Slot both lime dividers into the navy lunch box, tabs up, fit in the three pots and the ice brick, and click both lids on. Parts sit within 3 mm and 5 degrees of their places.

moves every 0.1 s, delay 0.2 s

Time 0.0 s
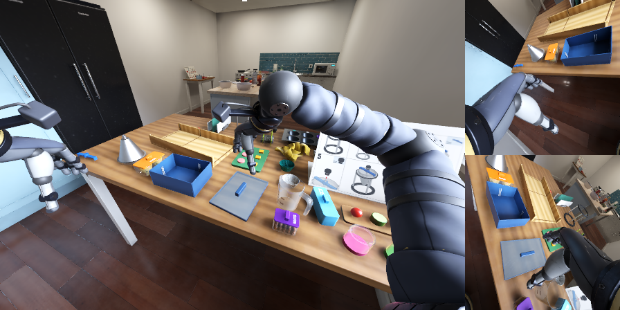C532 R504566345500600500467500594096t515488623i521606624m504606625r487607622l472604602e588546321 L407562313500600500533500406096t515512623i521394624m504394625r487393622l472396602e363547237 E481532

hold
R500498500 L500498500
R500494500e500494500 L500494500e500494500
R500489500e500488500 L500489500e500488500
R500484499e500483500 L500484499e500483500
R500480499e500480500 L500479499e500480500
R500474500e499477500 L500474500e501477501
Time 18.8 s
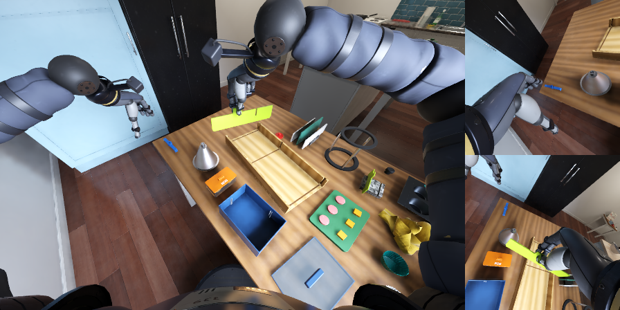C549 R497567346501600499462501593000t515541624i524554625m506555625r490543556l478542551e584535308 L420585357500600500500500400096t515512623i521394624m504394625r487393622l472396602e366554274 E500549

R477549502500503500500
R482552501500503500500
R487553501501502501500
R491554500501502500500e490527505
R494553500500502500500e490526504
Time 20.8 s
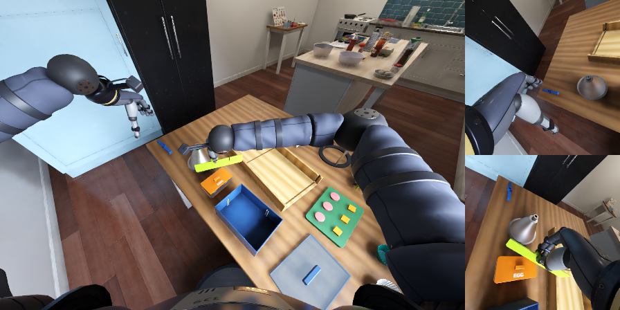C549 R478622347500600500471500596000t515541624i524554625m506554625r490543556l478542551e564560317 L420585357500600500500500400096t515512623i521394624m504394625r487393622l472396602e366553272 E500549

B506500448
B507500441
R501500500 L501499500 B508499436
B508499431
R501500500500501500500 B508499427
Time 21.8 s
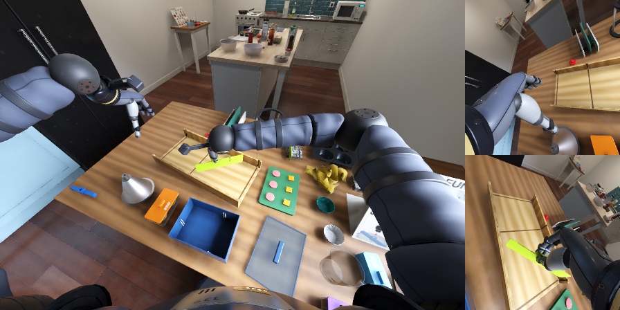C549 R478622347500600500472500596000t515541624i524554625m506554625r490543556l478542551e562560318 L420585357500600500500500400096t515512623i521394624m504394625r487393622l472396602e365553270 E500549

B510499417
B509499417
B509499419
B509499421
B509499425
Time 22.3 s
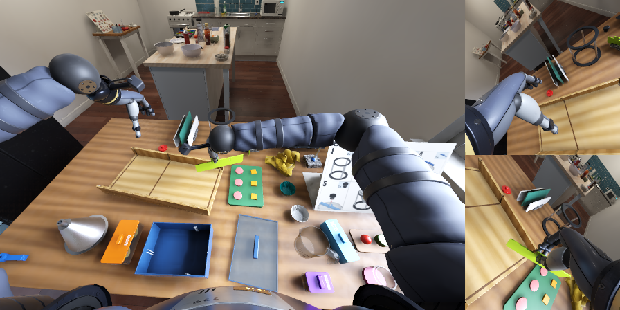C549 R478622347500600500471500596000t515541624i524554625m506554625r490543556l478542551e562560318 L421585357500600500500500400096t515512623i521394624m504394625r487393622l472396602e365553270 E500549

B509499428
B508499433
B507499438
B506499444
R499499499 L499499498 B506499450
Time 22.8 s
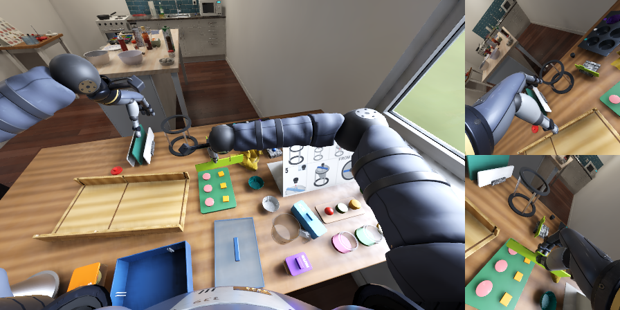C549 R478622347500600500471500596000t515541624i524554625m506554625r490543556l478542551e563560317 L421585357500600500500500400096t515512623i521394624m504394625r487393622l472396602e365553271 E500549

B505499457
B504499465
B503499472
L499500499 B502499480
R499499499 B501499487
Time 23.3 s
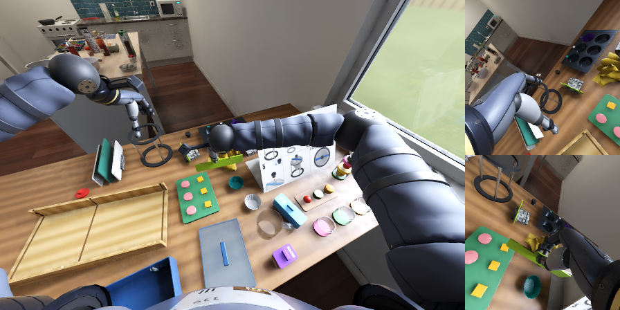C549 R478622347500600500471500596000t515541624i524554625m506554625r490543556l478542551e564560317 L420585357500600500500500400096t515512623i521394624m504394625r487393622l472396602e366553272 E500549

R498499499500499500500 L498500498
hold
hold
hold
hold
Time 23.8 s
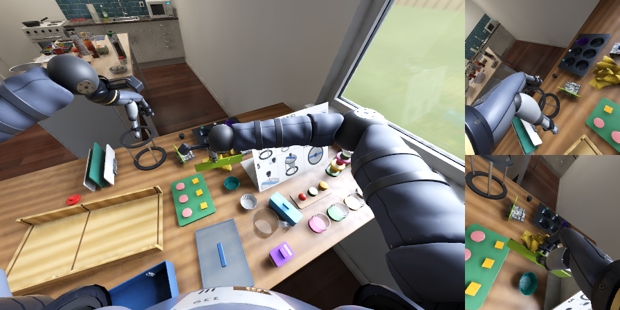C549 R477622347500600500471500596000t515541624i524554625m506554625r490543556l478542551e565560316 L420585357500600500500500400096t515512623i521394624m504394625r487393622l472396602e366553274 E500549

B500500500
Lr500503501
Li501500500m501500500r500525500l501510505
Li502500500m502500500r501555484l504540505
Lr502560458l507562484
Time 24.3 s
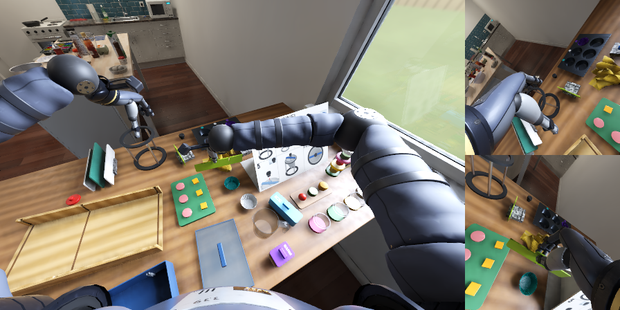C549 R477622347500600500471500596000t515541624i524554625m506554625r490543556l478542551e565560316 L420585357500600500500500400096t515512623i521394624m504394625r488395622l472396602e366553274 E500549

Li502500500r502540446l506553458
Ll503527456
Ll500504472
Lr500500495l500500492
L500502501t500495501i500508501m500505500l501499495
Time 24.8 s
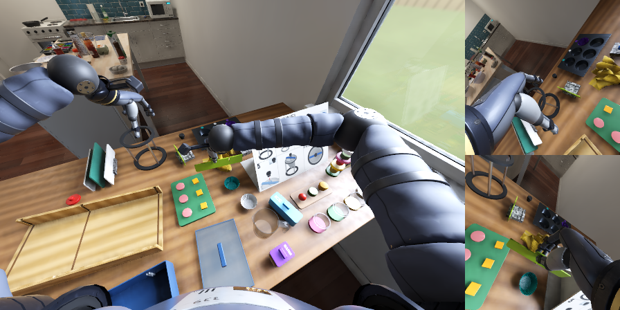C549 R477622347500600500471500596000t515541624i524554625m506554625r490543556l478542551e565560316 L420585357500600500500500400096t515512623i524395624m506394625r490460569l479462567e366553274 E500549

L501509505500502500500t500488501i500515501m500512500
L502518511500505500500i500514501m500512500
L502530518500511500500t500487500i500511500m500512500
L502538523500518500500t500487500i500511500m500512500
L502542525500524500500t500486500i500511500m500512500
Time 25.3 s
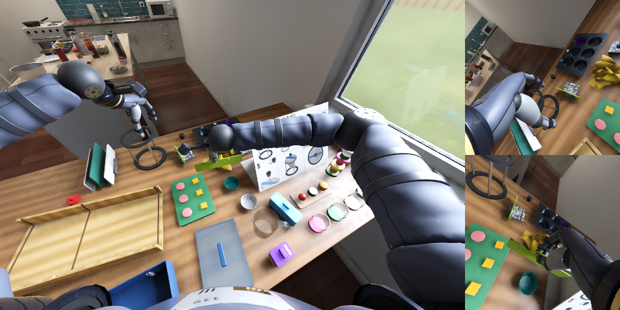C549 R477622347500600500471500596000t515541624i524554625m506554625r490543556l478542551e565560317 L420590360500600500494500400079t515501624i524409626m506405625r490460566l479461560e367555275 E500549

L503542525501528499500t500487500i500511500m500512500
L503542525501530499500t500488500i500512500m500512500
L503542525501530500500t500490500i500512500m500512500
L503542526501529500500t500491500i500512500m500512500
L503542526501528500500t500491500i500506500m500511500
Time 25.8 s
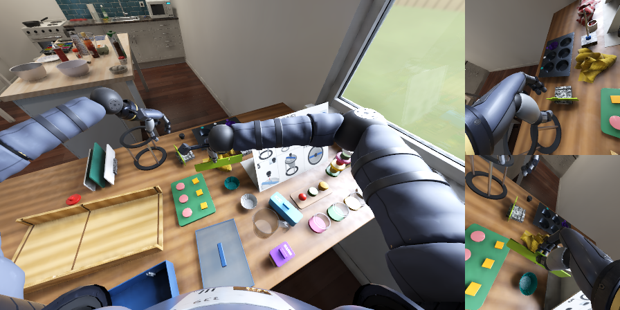C549 R477622347500600500471500596000t515541624i524554625m506554625r490543556l478542551e565560316 L422613374500600499449499414042t515482624i524426626m506424625r490460566l479461560e371564282 E500549

L503539525501524500500t500492500i500505500m500505500
L503535521501518500500t500497500m500504500e534516527
L501527513501510501500m500501500
L500518506501504501500t500493498i499505498m500505498r500500499l500500499
L499508501t500498500i500500499m501501500r501500500l500499500
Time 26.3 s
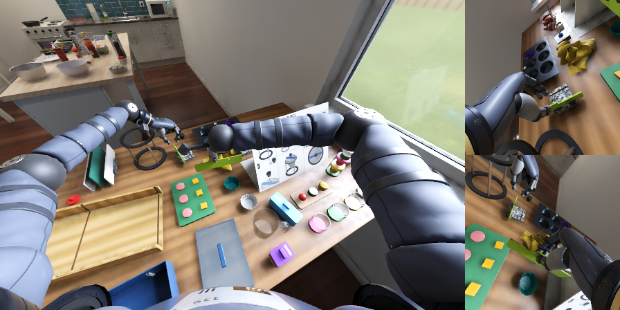C549 R477622347500600500471500596000t515541624i524554625m506554625r490543556l478542551e565560316 L424634386501600500418500442021t515472624i524437626m506435625r490460566l479461560e388575296 E500549

Lt500494499i500503499m500503499r500500499l500500499
L499499500500500500500t501490497i499504499m500505498r500500497l500500497
Lt500501501i500498501m500499501r500500501l500501500
Lm500497501l500500501
Lt499507502r500500502
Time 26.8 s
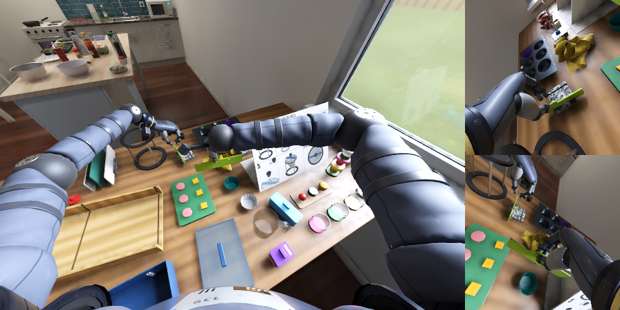C549 R477622347500600500471500596000t515541624i524554625m506554625r490543556l478542551e565560316 L424637387500600500417500444007t516463622i523441624m506441624r490460564l478461558e391577299 E500549

hold
L500505500
L501513500
L501520500
L501522501
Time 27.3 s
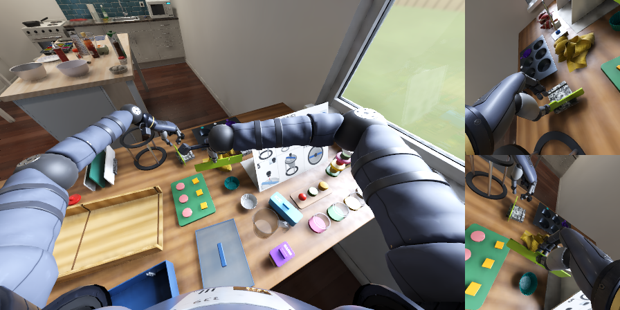C549 R477622347500600500471500596000t515541624i524554625m506554625r490543556l478542551e565560316 L424638387500600500417500444018t515469624i523437626m506437625r490460566l478461559e392577299 E500549

L501519501
L500514500
L500507499
L500503499
hold
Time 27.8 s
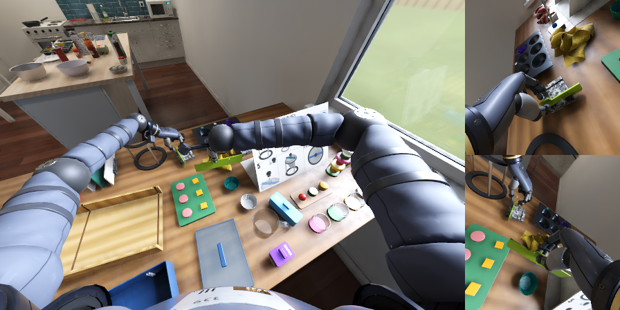C549 R477622347500600500471500596000t515541624i524554625m506554625r490543556l478542551e565560316 L424648387500600500417500444018t515469624i523437626m506437625r490460566l478461559e395582300 E500549

hold
Lt500499500i500501500
Lt500495500i500505500m500505500
hold
Lt500495500i500506500m500505500
Lt500496500i500506500m500505500
Lt500496500i500506500m500505500
